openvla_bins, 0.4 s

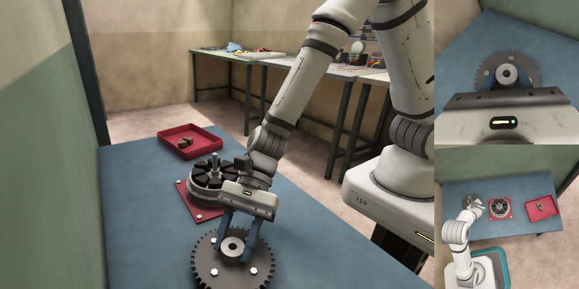R 28 198 449, -35 88 -31, -88 -20 44, 44. Camera 425, -1 -90 -44

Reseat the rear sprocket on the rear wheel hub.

124 73 125 127 135 131 72
